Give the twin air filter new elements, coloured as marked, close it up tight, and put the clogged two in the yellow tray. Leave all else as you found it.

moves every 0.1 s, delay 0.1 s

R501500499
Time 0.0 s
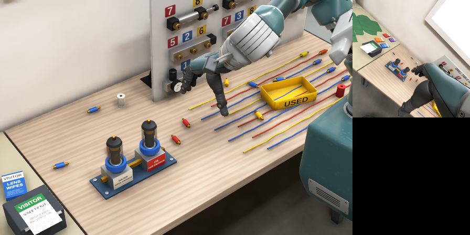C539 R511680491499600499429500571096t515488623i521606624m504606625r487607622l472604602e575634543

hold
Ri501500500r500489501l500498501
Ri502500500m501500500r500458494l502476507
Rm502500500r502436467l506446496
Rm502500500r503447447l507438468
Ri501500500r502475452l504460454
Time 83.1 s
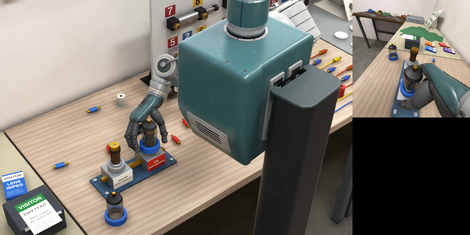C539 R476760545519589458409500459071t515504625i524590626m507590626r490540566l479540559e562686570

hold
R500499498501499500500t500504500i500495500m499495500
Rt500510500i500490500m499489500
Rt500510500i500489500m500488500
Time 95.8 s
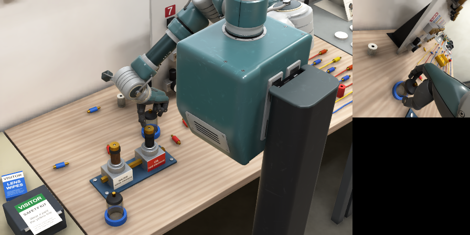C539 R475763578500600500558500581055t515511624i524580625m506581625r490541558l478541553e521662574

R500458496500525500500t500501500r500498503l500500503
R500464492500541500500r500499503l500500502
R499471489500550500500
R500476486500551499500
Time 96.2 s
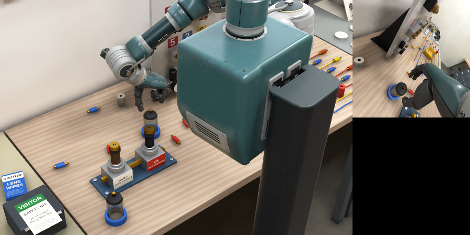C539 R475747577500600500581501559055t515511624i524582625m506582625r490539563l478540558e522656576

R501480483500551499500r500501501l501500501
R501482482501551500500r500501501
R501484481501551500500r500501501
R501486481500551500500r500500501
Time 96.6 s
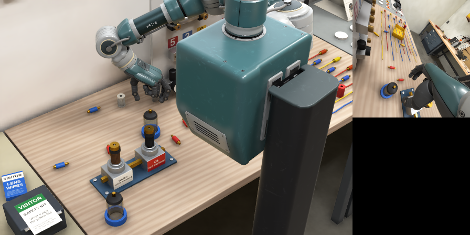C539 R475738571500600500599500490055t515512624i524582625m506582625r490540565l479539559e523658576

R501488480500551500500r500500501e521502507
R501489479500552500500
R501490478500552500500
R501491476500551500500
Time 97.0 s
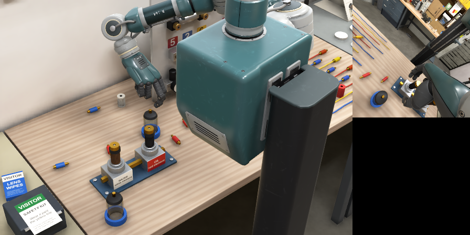C539 R475733564500600500568500426055t515512624i524582625m506582625r490540566l479539560e531659579

R501493476500550500500
R501495475500549501500
R501497475500546501500
R501499476501541501500
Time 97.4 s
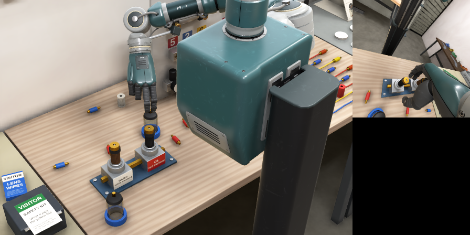C539 R476730555500600500503500400055t515512624i524582625m506582625r490540566l479539560e548660582

R500502477501535501500
R500506480500529501500e520497499
R500510486500522500500
R500513493500515500500
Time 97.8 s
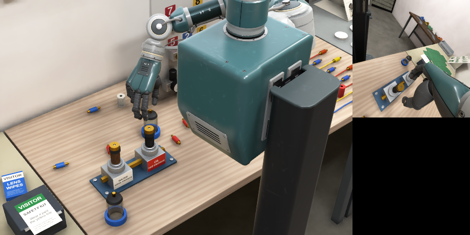C539 R476731546500600500454500411055t515512624i524582625m506582625r490540566l479539560e560659582

R501512496
R501509497
R500505498
hold
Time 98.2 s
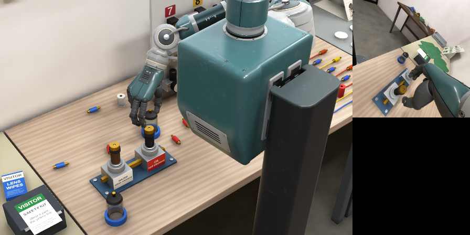C539 R476735545500600500442500418055t515512624i524582625m506582625r490540566l479539560e562659581

R500500499500501500500
hold
hold
hold
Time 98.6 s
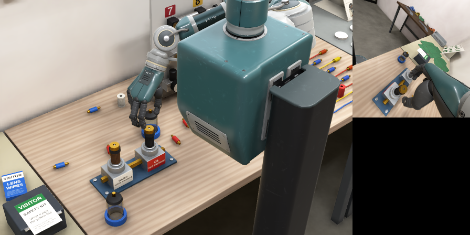C539 R476736545500600500442500419055t515512624i524582625m506582625r490540566l479539560e562660581

R500506498t500503500i500497500m500497500
R501512499t500509500i500492500m500492500
R501519499t500512500i500488500m500488500
R501521500t500511500i500488500m500488500
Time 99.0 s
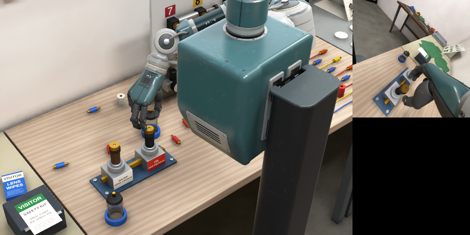C539 R476739545500600500442500419046t515516624i524577625m506578625r490540566l479539560e562661581

R500518499t500510500i500488500m500488500
R500511499t500509500i500489500m500489500
R500505498t500509500i500495500m500495500
R501502499501499500500t500503500i500501500m500501500
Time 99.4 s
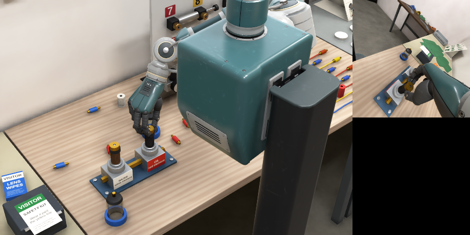C539 R476745545500600500442500419020t515528624i524563626m506564626r490540566l479539560e561664580

Rt501507498i499496499m500496498
R501502499500500500500t502522492i498488496m499488495r500501498l500500498
Rt504534484i497479492m499480491r500500497
Rt504536482i497480492m499480491l501500497
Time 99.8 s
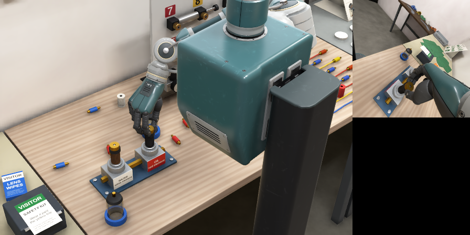C539 R476746545499600500442499418017t515530624i524562625m506563625r490540565l479540559e561664580

Ri496480492r500500497
Rt504535483r500500497l501501498
R501501499501495499500t504534485i497481493m499481492l500500498
R501501499501490499500t504532486i498481493m499482493r500500497l500500498
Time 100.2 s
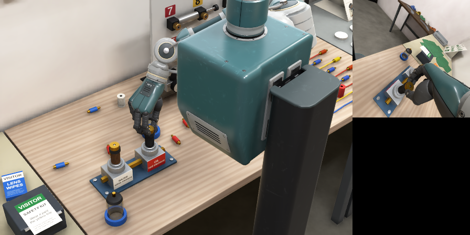C539 R476746545499600500442499418016t515531624i523562625m506563624r490540562l479540556e561665580

R500501499500483500500t503530487i498482493m499483493l500500498
R501501499500478500500t501528488i497485494m499485494r500501497l500501498
R502501499500475499500t499525490i497486495m499488495l500501498
R502501499501475499500t497523491i497487495r500501498l500501498
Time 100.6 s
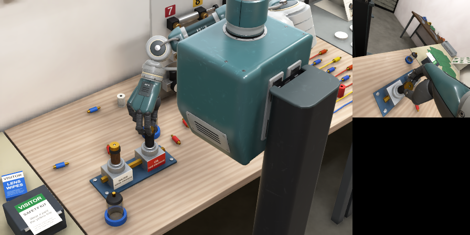C539 R476745545499600500460499408016t519530624i524562625m506562625r490540559l479540554e556666580

R501501500501475500500t499522492i497488496m499489496l500501498
R501501500500475500500i498488496r499501499
R500501500500474499500t500523492
R500501500501474499500t500524491i498487495m500488495r499501499
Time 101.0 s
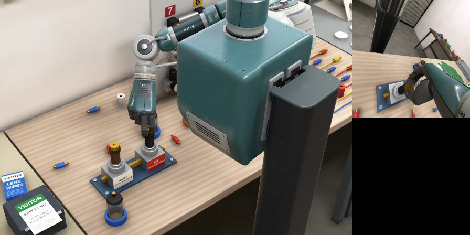C539 R476745545499600499498499400017t516530624i524562625m506562625r490541557l478542551e548667580

R500501500501475499500t500525491i498486495r500501499
R500501500501476500500t501526490
R500501500500480500500t501527490m500487495r500501499
R500501500500485500500
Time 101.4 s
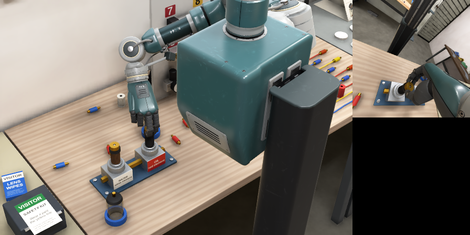C539 R476745545499600499532500405017t515530624i524561625m506562625r490542556l478542551e539667578

R500501500501491500500
hold
hold
R500501500501488499500
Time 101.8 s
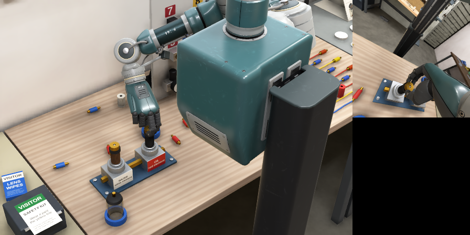C539 R476745545499600499542500409017t515530624i524561625m507562625r490543556l478542551e536667578

R500501500501474499500t502526491m499487495
R499501499501457500500e467493492
R499501499500446500500
R499501499500439500500t503525491i497488496m499488495
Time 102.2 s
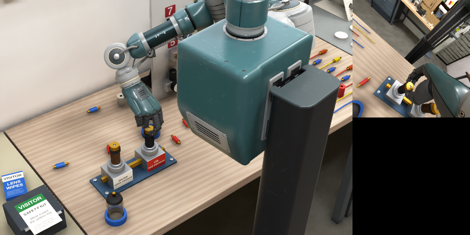C539 R476745545499600499576500435016t514530624i524561625m507563625r490543556l478542551e528666576

R499501499501438500500t503524491
R500501498501437500500
R500501498500437500500t502523492i498488496m500489496
R500501498500437500500t502524491
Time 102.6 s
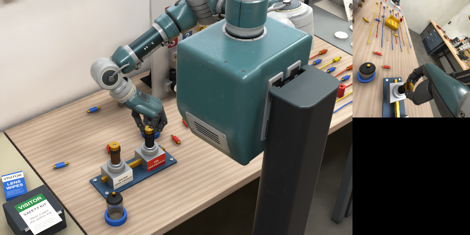C539 R476746544500600499599500515017t515530624i524561625m506562625r490543556l478542551e515662572

R500501498500438500500e487480497
R500501498500438500500
R501501498500438500500
R501501498500437500500e505480506
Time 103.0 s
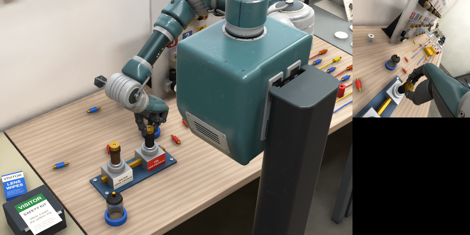C539 R476745544500600499552501585017t515530624i524561625m506562625r490543556l478542551e510655570

R501501498500439500500e515486510
R502500498500450500500
R502501497500463500500e523496513
R502501498500479500500
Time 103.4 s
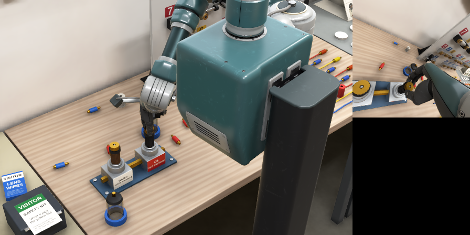C539 R476745544500600500478500598017t515530624i524561625m507562625r490543556l478542551e514647574

hold
R501501498t501523492
hold
Rt501517495i498491497m499491497
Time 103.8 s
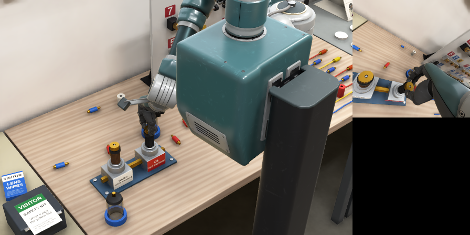C539 R476745544500600500467500594017t515530624i524561625m507563625r490543556l478542551e518648576

Rt500506498i499497499m500497499
Rt500499500i500501500m500501500
Ri500501500
R501501498500502500500t500499500i500502500m500502500
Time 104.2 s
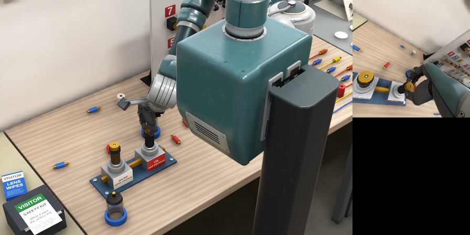C539 R475745544500600500467500594019t515529624i524562625m506563625r490543556l478542551e518648576

R501501498500511500500t500498500i500502500m500502500
R501501498500523499500t500495500i500507500m500506500r500499501l500499501
R500500499500539499500t500491500i500512500m500511500r500497503
R500500499500551500500t500493500i499510500m500512500r500498506l501498505
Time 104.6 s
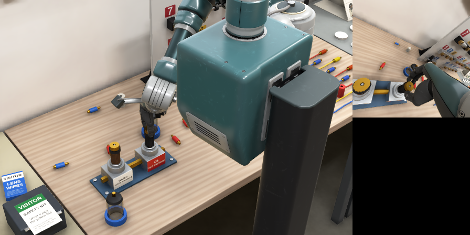C539 R476746544501600500488500599027t515525624i524567626m506567625r490542556l478541551e517650575

R499500499501557500500t500496500i499504500m500506500l501499504
R500500499501558500500m500500501r500500503
R500500499500558500500m500497500r500500502l501498503e493512493
R501500499500558500500m500498500r500500502l501499503e492498496
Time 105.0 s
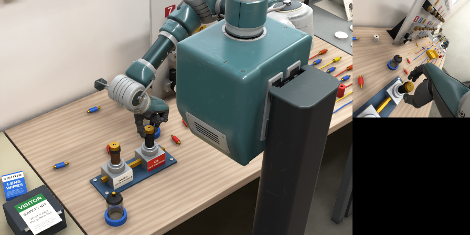C539 R476746544500600500563500578040t515520624i524574626m506575625r490540562l479540555e514661571

R499499500501558500500r500500502
R499499499500557500500r500500502
R501500499500557500500r500500502l500500501e517511506
R502500500500557500500r500500502l500500501
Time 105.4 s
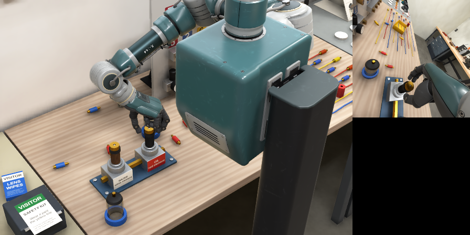C539 R475746544500600500600500507039t515520624i524574626m506574625r490540564l479539558e514663571

R501500499500558500500
R500499499500558500500
R500499499500557500500e540512510
R501500499501557500500
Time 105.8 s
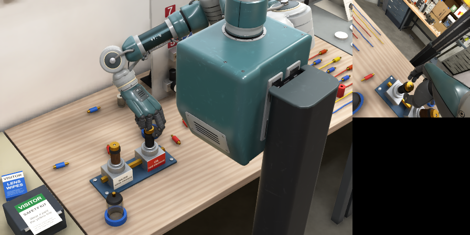C539 R476746545500600500573500432039t515520624i524574626m506574625r490540566l479539559e525667575

R502500498501558500500
R501500498501558501500
R501500498500557501500
R501500498500555501500
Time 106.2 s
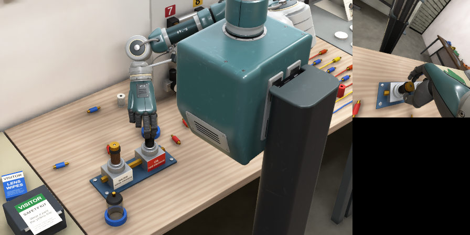C539 R476746545500600500500500400039t515520624i524574626m506574625r490540566l479539559e545669578

R501499498500546501500
R500499497501534501500
R500500497500518501500
R500500498500507500500
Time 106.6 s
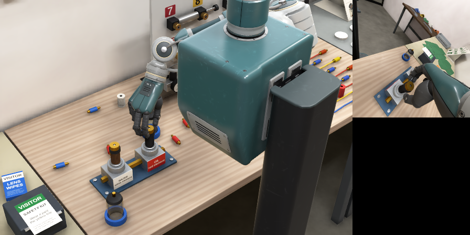C539 R476746545500600500444500417039t515520624i524574626m506574625r490540566l479539559e561668579

hold
hold
Rt500502500i500497500m500497500
Rt500508500i500491500m500492500
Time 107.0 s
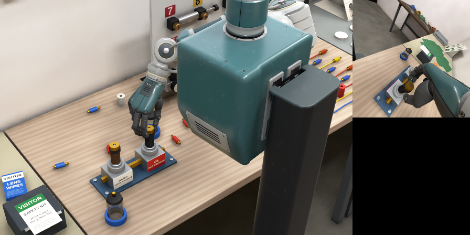C539 R476746545500600500442500419039t515520624i524574626m506574625r490540566l479539559e562668579

R500500498t500511500i500488500m500488500
R500500498501498500500t500511500i500492500m500489500
R500500498500489500500t500503500i500494500m500498500
R500500500500476500500t500499500i500498499m500498499
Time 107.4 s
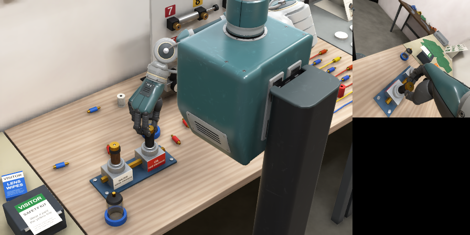C539 R476746545500600500444500417020t515529625i524564626m506565626r490540566l479539559e562668579

R500500500500460500500t501515495i499490497m499491496r500500499l500501499
R499500500500449500500t503529488i497484494m499484493r500500497l500500498
R499500499500443500500t505537483i497479492m499479490l501500497e448500497
R499499499500442500500t504536483r500500497l501501497
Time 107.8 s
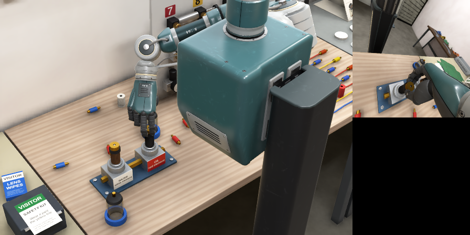C539 R476746545500600500499500400017t516531624i524562625m506565626r490540564l479539558e551670579

R499499499500442500500m499478489r500500497l501501497
R499499498501442500500t503534484i495483493m499479490
R499499498501441500500t504531486i495485494m499480491r500500497l500500498
R499499498501441500500t503528488i496486495m501482492l500500498
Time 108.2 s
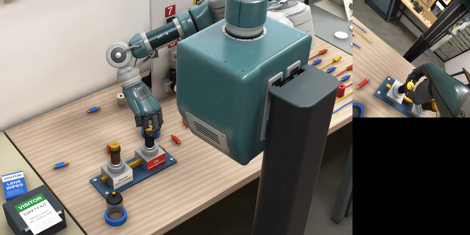C539 R476746545499600499572500431016t515531624i525560625m505565626r490540561l479540555e531669576

R499499497501441500500t503526490i498487496m500483493r500501497l500500498
R499499497501442500500t502524491i498488496m500485493l500501498
R500499497500442500500t502523492i497489496r500501498
R500499497500441500500t501515495i498492497m499489495r500501498l500501498e481483495
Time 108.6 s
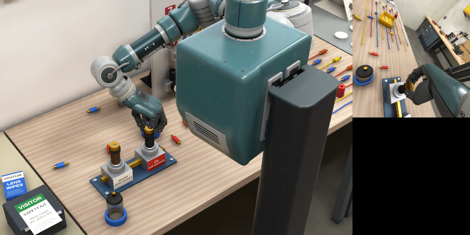C539 R476746545500600499600500505017t515531624i525561626m506565626r490541558l479540552e518666572

R500500497500441500500i498492497l500501499
R500500497500441500500t500518494i498491497r499501499
R501499497500442501500t501523492i498489496m500487494r499502499
R501499497500442501500t501528489i497486495m500485493
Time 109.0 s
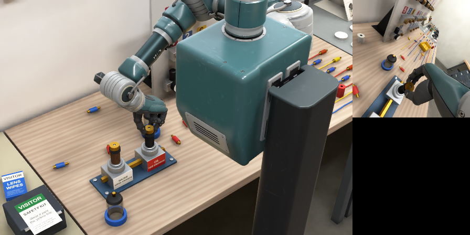C539 R475746544501600499564500577017t516530624i524561625m506564625r490542556l478542551e512659571

R501499497500442500500t501529489m500484493
R502499497500443500500t501530488i497485494m500483492
R502499497499452500500e518485511
R503499497499465500500t501529489i498486495m499483493
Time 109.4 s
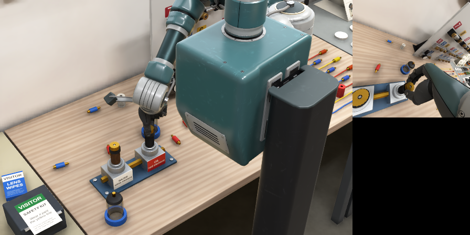C539 R475746544501600500490500599017t516530624i524561625m506564626r490543556l478542551e513650573

R502500498499481500500t501528489i497487495m499484493
R502500498t501527490
Rt501525491i497488496m500485493
Rt500523492i498489496m500486494
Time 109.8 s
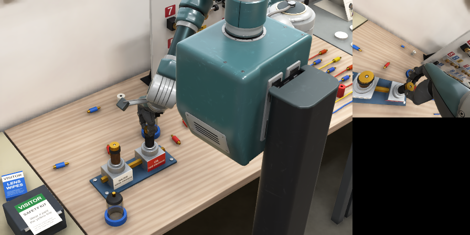C539 R475745544501600500467500594017t515530624i524561625m506564626r490543556l478542551e517647575

Rt500517494i499492497m500489495
R502500498500500501500t500506499i499497499m500496499
Rt500499500i499500500m500501500
Rt500499500i499501500m500502500
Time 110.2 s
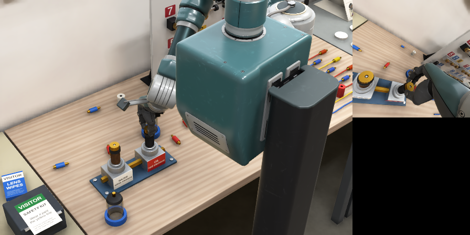C539 R475746544500600501467499594018t516529624i524561625m506564626r490543556l478542551e517647575

R502500498499502500500t500499500i500502500m500503500
R502500498499511500500t499498500i500502500m500503500
R501500498500524500500t499495500i500506500m500505500r500499501l500499501
R500500498500539500500t499491499i500511499m500508499r500499502
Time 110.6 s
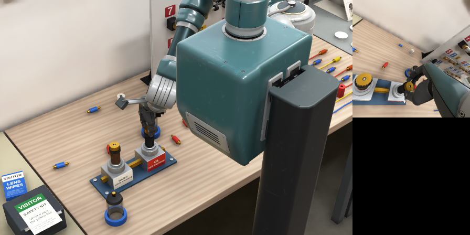C539 R476745544500600500472500596023t516527624i524564626m506566626r490543556l478542551e517648575

R499500498500551500500t499493500m500506500r500498506l501498505
R499500498500557500500t500497500i500505500r500499504l501499504
R499500498501558500500m500501500r501497504l501498504
R500500499501557499500r500499505l501498503e495513494
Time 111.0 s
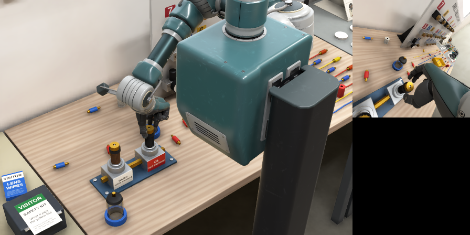C539 R476746544500600500546501589039t515520624i524574625m506574626r490541561l478540555e514658572

R501500499500557499500l501499503e497508496
R500499499500557500500e499498500
R500500499500558500500
R499499500501558500500r500500501l500501501
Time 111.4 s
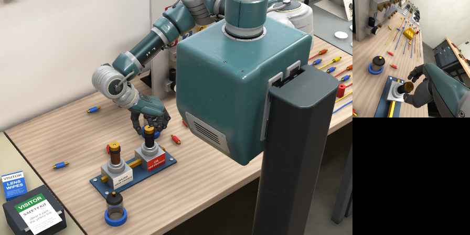C539 R476746544500600500596500527038t515520624i524574626m506574625r490540565l479538558e513662570

R501500499500558500500
R502500500500557500500e529507511
R501500499500557501500
R500500499501557500500e540510511
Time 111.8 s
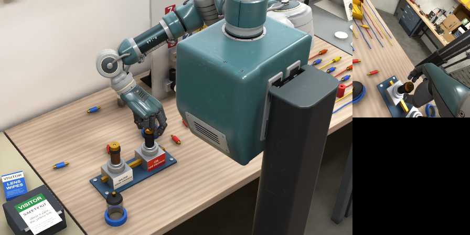C539 R476746545500600499585500448038t515520624i524574626m506574625r490540566l479539559e521665574

R501500499501557500500
R502500499500557500500
R502499498500558501500
R501500498501558501500
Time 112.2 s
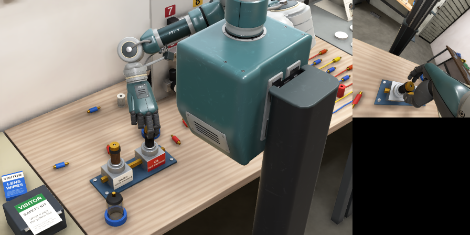C539 R476746545500600500521500402038t515520624i524574626m506574625r490540566l479539559e539668578

R500500498501556501500
R500500497500546501500
R500499497500534501500
R500499497500518500500
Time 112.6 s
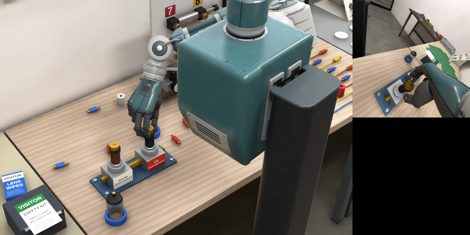C539 R476746545500600500451500413038t515520624i524574626m506574625r490540566l479539559e558668579

hold
hold
hold
R501500498t500503500i500497500m500497500
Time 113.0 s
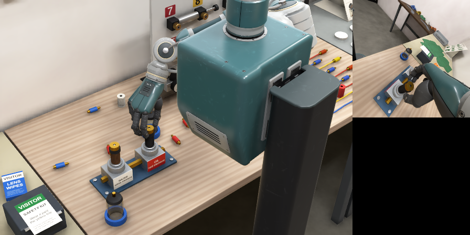C539 R476746545500600500442500418038t515520624i524574626m506574625r490540566l479539559e562667579

Rt500508500i500491500m500491500
Rt500512500i500487500m500488500
R500500499501499500500t500508500i500492500m501492500
R500499499500489500500t501510497i499495498m500495498r500500499
